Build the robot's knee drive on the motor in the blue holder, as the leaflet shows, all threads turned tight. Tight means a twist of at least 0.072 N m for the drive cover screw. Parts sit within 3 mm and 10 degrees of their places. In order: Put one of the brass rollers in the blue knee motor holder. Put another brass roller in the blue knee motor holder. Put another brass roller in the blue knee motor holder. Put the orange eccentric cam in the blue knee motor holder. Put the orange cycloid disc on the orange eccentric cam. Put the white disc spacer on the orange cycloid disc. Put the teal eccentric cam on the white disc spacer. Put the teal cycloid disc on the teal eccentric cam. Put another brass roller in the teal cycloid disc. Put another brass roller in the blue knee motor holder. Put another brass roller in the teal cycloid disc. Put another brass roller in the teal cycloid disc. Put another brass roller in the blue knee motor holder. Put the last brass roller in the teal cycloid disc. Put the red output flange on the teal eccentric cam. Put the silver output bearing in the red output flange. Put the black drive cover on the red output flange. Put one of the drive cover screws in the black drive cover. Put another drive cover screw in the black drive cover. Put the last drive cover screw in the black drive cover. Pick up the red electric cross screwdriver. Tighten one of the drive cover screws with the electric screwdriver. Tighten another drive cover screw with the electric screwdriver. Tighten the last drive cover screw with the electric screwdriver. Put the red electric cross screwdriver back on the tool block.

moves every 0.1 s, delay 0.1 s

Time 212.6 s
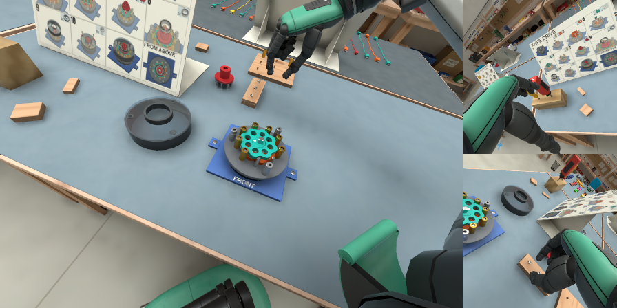C553 R538544354495600502402495521011t515528624i515565625m507544574r490540566l478539559e612525288 L401493289498598517508518402096t515512623i521394624m504394625r487393622l472396602e382509201 E474535

R527500556500530499500
R527500556500531498500
R526505556499531498500
R525508556500530498500
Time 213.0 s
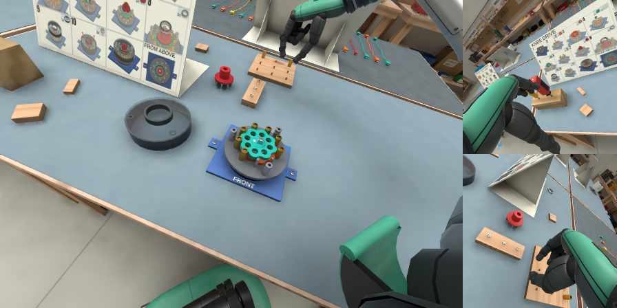C553 R550545378498600501421497562011t515528624i515565625m507544574r490540566l478539559e607523293 L401493289498598517508518402096t515512623i521394624m504394625r487393622l472396602e382509201 E474535

R526511556500530499500
R526512554500530499500e480496519
R523512550499528499500e476493520
R519510543500523499500
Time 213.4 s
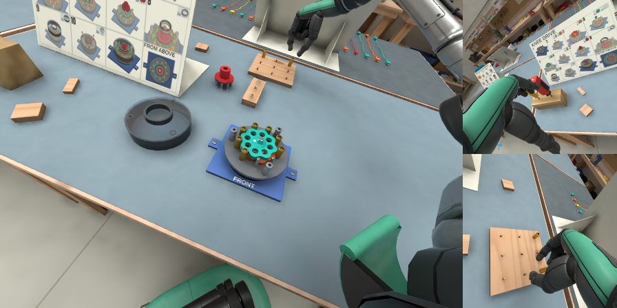C553 R561550400499600499453500588011t515528624i515565625m507544574r490540566l478539559e598521301 L401492289498598517508518402096t515512623i521394624m504394625r487393622l472396602e382509201 E474535

R512511529501515498500
R506512514501508498500
R502507505501503499500
hold
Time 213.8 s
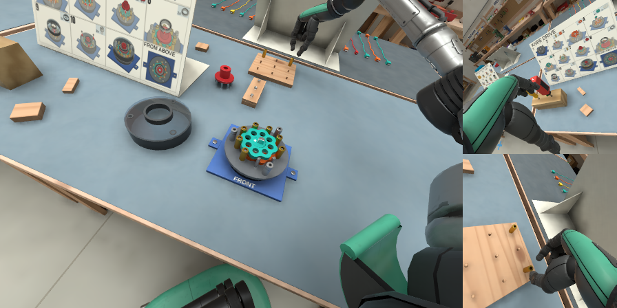C553 R564554406500600500463500593011t515528624i515565625m507544574r490540566l478539559e593521305 L401492289498598517508518402096t515512623i521394624m504394625r487393622l472396602e382509201 E474535

hold
hold
R500503500
R501507500
